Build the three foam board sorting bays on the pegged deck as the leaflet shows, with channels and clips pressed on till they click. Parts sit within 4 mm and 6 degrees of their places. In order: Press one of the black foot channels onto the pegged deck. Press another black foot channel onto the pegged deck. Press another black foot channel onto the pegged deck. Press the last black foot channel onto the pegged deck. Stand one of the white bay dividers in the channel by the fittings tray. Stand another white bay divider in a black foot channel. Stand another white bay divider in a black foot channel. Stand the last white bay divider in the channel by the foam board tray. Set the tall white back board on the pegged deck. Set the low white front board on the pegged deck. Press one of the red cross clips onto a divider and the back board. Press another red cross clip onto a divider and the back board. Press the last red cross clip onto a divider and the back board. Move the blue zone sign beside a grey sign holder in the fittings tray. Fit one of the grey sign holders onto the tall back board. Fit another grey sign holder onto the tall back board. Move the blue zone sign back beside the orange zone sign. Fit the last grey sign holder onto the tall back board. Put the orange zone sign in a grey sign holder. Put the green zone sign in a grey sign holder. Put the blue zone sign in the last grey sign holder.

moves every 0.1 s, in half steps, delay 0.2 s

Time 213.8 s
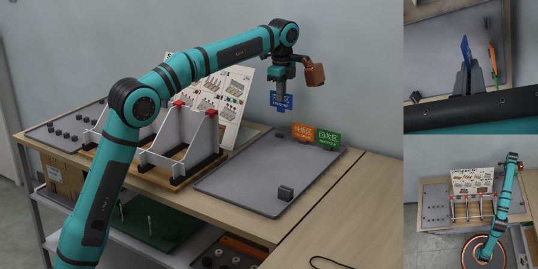C526 R555659643500600499562501578003

R503564541
R498594518
R497608506
R497596500500500500500
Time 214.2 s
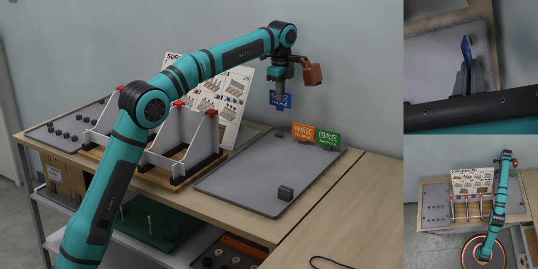C526 R556666655500600500562500578003

R497568497
R499534499
hold
R497500500
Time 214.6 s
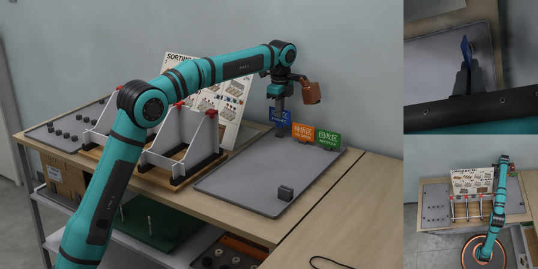C526 R556682656500600500562500579003

hold
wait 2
R499508499
R499520499
R499528499
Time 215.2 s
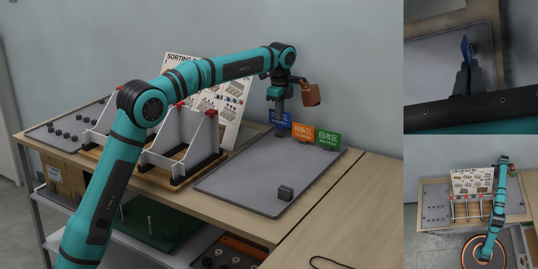C526 R556683656500600500562500579003

R496528498
R496528498
R497526500
R499518499
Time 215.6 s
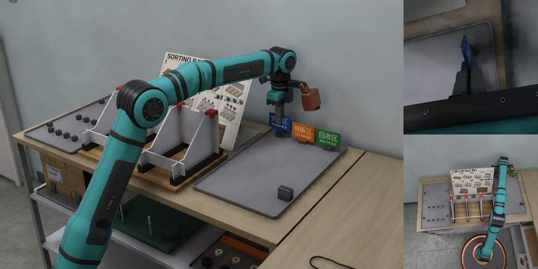C526 R556688656500600500562500579003

hold
hold
R497500500500500500514
hold
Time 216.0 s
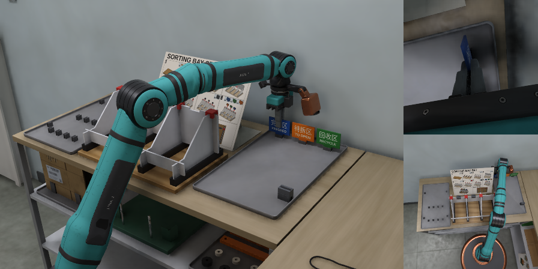C526 R556691656500600500562500579003

hold
hold
R497492497
R499478499
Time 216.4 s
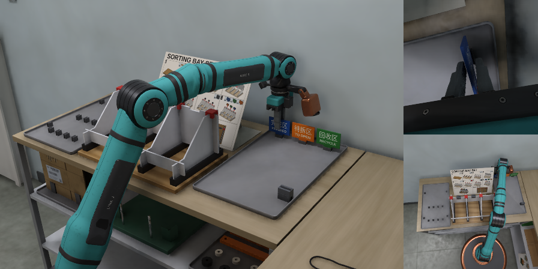C526 R556692656500600500562500579017

R499458499
R497426500
R496402498
R497384500
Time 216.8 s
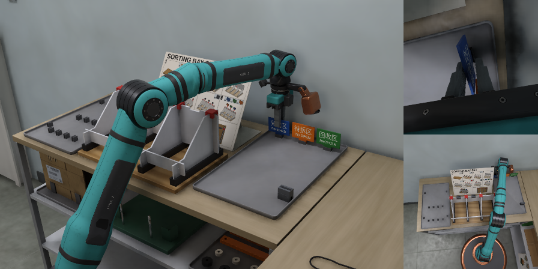C526 R556689656500600500562500579017

R497382497
R496394487
R495414469500500500523
R490444432
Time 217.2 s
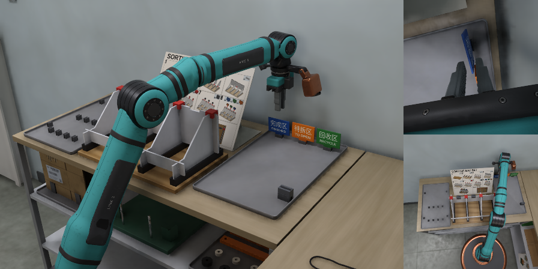C526 R556672656500600500562500578017

R487474396
R484504364
R483526345500502500500
R480540340
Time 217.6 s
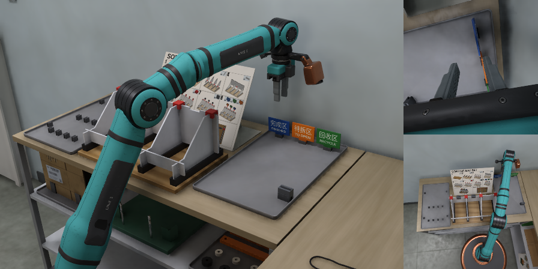C526 R555661646500600500562500578040

R482546338
R482548338499502499500
R480548337
R480546337
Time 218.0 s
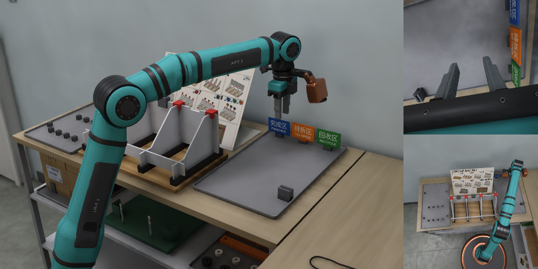C526 R552667620500600501563500578040

R480544337499502499500
R482544335
R482544335
R482544341497502500500
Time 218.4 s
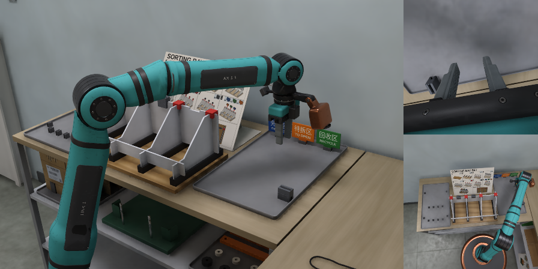C526 R549675592500600501563499577040

R483542354
R487534385
R489524419
R494510456
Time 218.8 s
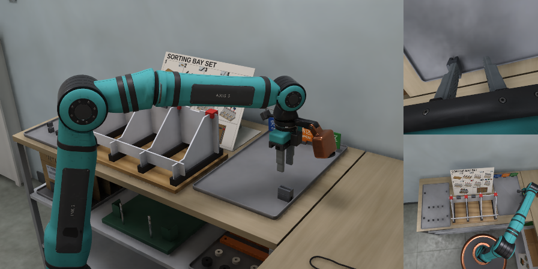C526 R547684565500600501564500577040

hold
hold
R499498499
hold
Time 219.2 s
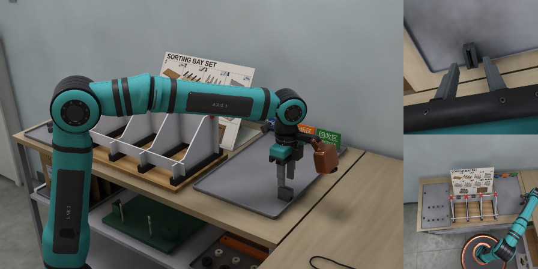C526 R545687554500600500564500577040

hold
R497510500
R497524500
R497542500
R497550500501502499500
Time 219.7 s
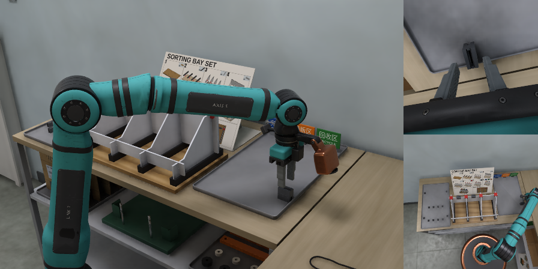C526 R545688554500600500564500577040

R497544500
R497530500
R497514500500500500500
hold
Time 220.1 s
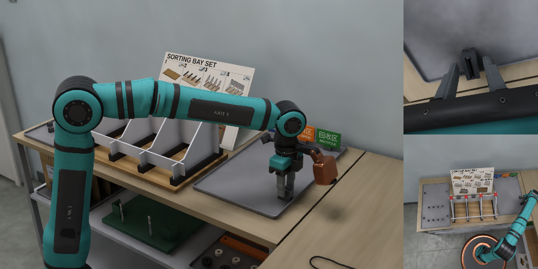C526 R546696554500600500565500576040

hold
R499498499500500500460
hold
hold
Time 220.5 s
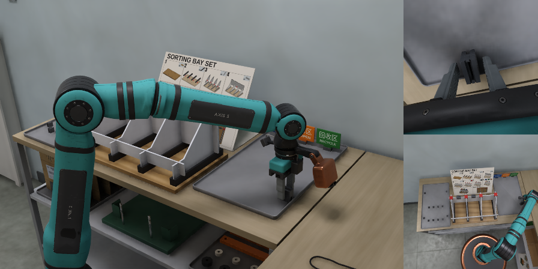C526 R545698554500600500565500576040

hold
R497494500
R497486500
R497472500
R497450500
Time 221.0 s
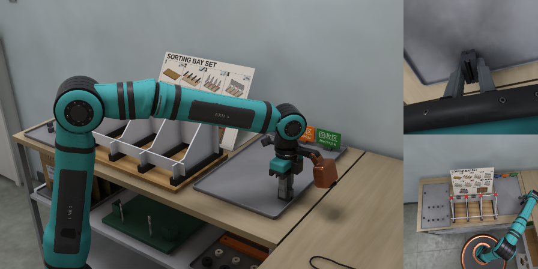C526 R546698554500600500565500576021

R499432499
R499434499
R497448497
R497470500
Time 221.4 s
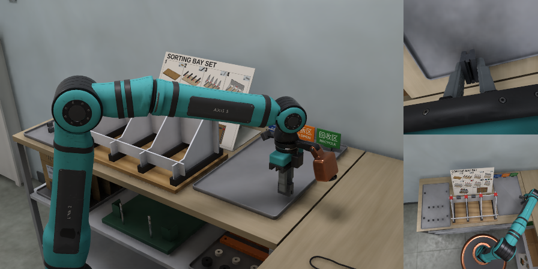C526 R546691554500600500565500576021

hold
R497494500
hold
hold
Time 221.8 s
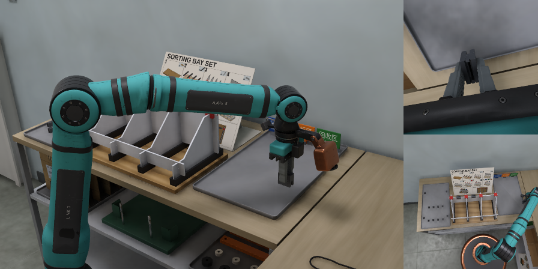C526 R545685554500600500565500576021

hold
R491490505
R483478517
R459460541
R436442566
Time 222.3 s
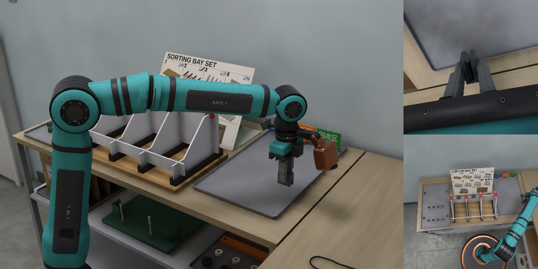C526 R545684555500600500565500576021

R416428591500498500500
R405420604
R398416611
R395416610
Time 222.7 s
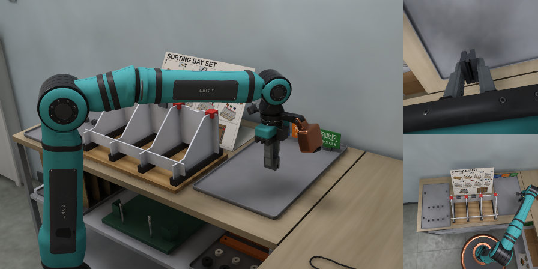C526 R535675567500600499565500576021

R394414612503498500500
R395416613
R395416613501498501500
R394420615
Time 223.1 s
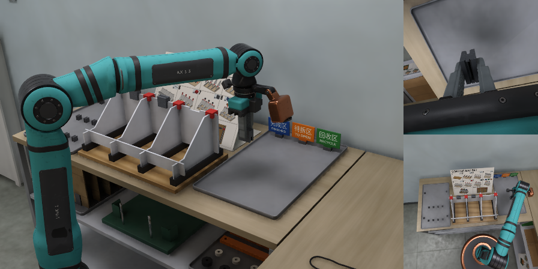C526 R517661586501600500564500577021

R392432616501498501500
R389450619
R389476619
R395500613
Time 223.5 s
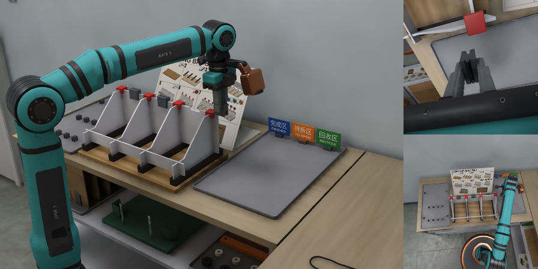C526 R500648606501600499563500577021

R414512590
R440514562
R468508533
R485504514
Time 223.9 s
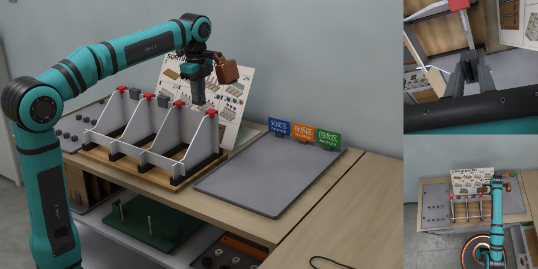C526 R484648624501600499563500578021

hold
hold
hold
R497508500500498500500
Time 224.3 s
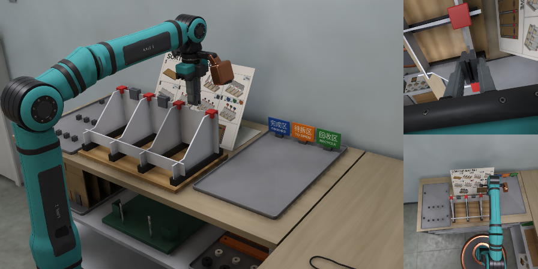C526 R481649627500600500563500578021

R497518500
R497526500
R499528499
R499528499
R499528499
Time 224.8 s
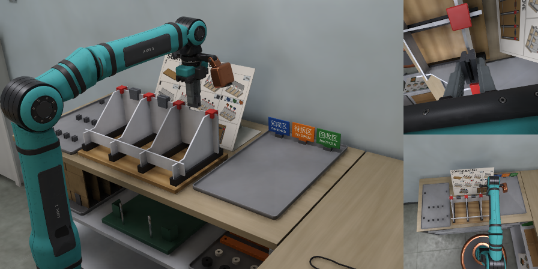C526 R481652627500600500562500578021

R497528497
R497526497
R499516499
R497508500
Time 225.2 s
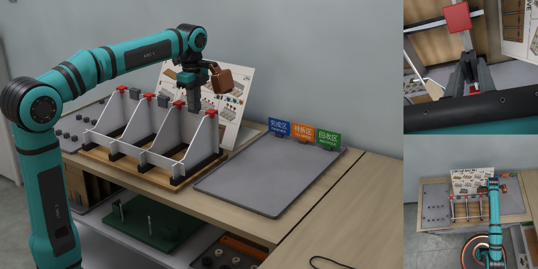C526 R481657627500600500562500578021

hold
hold
hold
R499502499500500500515
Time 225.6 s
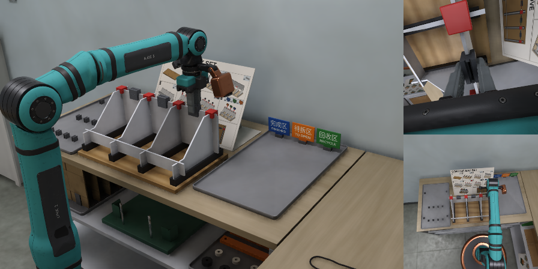C526 R481659627500600500562500578021

R499502499500500500514
hold
hold
R499494499
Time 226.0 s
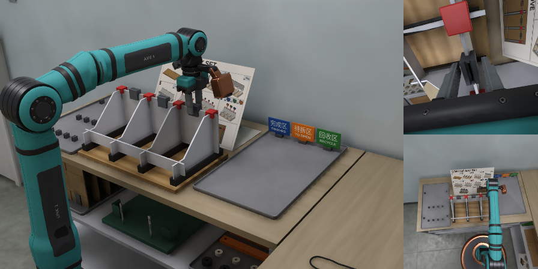C526 R481660627500600500562500578035

R499480499
R499464499
R499438499
R506422500
R524426502
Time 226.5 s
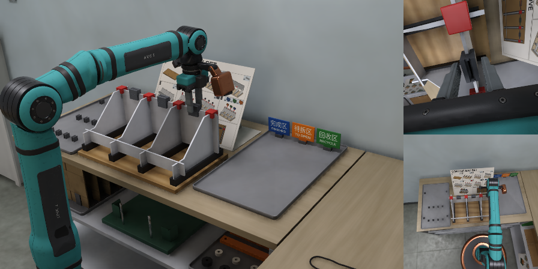C526 R481657627500600500562500578035

R548446507500500500486
R585476514
R616502517
R638524521
